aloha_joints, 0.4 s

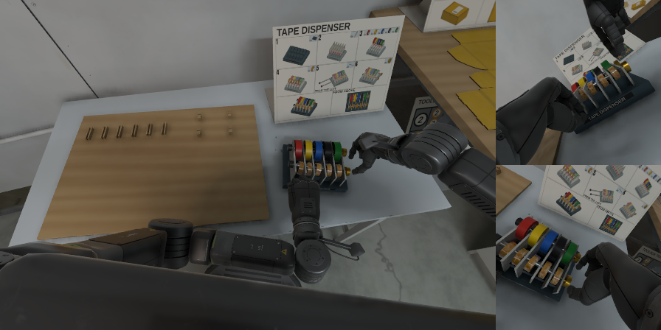R joints 34 61 -47 121 45 -66 52, 420 -244 98, -10 14 -99, 99 5 -9, 21, tips 15 21 124, 15 72 125, 7 43 74, -10 40 66, -21 39 59. L joints 25 -2 -90 94 -54 -96 86, 351 -115 52, 64 4 -77, -77 -4 -64, 0, tips 15 -38 124, 16 -56 126, 6 -43 74, -10 -40 66, -22 -39 59. Torso joints 298. Base. Head 7 58. Camera 76 5 622, 50 7 -86, 12 -99 -1
[0.436, -0.031, -1.566, 1.637, -0.947, -1.679, 1.497, 0.00, 0.015, -0.038, 0.124, 0.016, -0.056, 0.126, 0.006, -0.043, 0.074, -0.010, -0.040, 0.066, -0.022, -0.039, 0.059, 0.595, 1.071, -0.816, 2.108, 0.778, -1.159, 0.916, 0.22, 0.015, 0.021, 0.124, 0.015, 0.072, 0.125, 0.007, 0.043, 0.074, -0.010, 0.040, 0.066, -0.021, 0.039, 0.059, 0.298, 0.000, 0.000, 0.000, 0.125, 1.009]

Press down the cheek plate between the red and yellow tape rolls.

[0.439, -0.026, -1.561, 1.635, -0.945, -1.669, 1.506, 0.00, 0.015, -0.038, 0.124, 0.016, -0.056, 0.125, 0.006, -0.043, 0.073, -0.010, -0.040, 0.066, -0.021, -0.039, 0.059, 0.595, 1.071, -0.816, 2.108, 0.778, -1.158, 0.916, 0.22, 0.015, 0.022, 0.124, 0.016, 0.072, 0.125, 0.007, 0.043, 0.075, -0.010, 0.040, 0.066, -0.022, 0.039, 0.059, 0.298, 0.000, 0.000, 0.000, 0.122, 1.008]
